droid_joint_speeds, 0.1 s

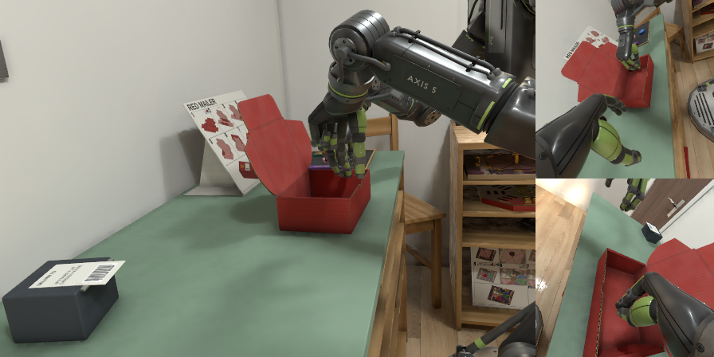R joints 35 19 -52 108 41 -76 1, 414 24 869, 0 -1 -100, 51 86 -1, 0, tips 14 39 124, 23 48 125, 6 49 125, -10 41 61, -22 40 56. L joints 8 51 6 117 82 -89 -34, 379 297 953, -1 -1 -100, -50 87 0, 77, tips 14 -1 124, 24 -93 126, 7 -93 125, -10 -41 66, -21 -39 60. Torso joints 452. Base. Camera 293 1042 1132, 28 -93 -25, -96 -27 -10

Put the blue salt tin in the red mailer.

[0.03, 0.24, 0.16, 0.24, 0.22, -0.11, -0.03, 1.00, -0.010, -0.033, 0.006, 0.016, 0.041, 0.010, 0.007, 0.045, 0.007, 0.000, 0.000, 0.000, 0.000, 0.000, 0.000, 0.00, 0.00, 0.00, 0.01, 0.00, 0.00, 0.01, 0.20, 0.000, 0.000, 0.000, 0.000, 0.000, 0.000, 0.000, 0.000, 0.000, 0.000, 0.000, 0.000, 0.000, 0.000, 0.000, 0.000, 0.000, 0.000, 0.00]
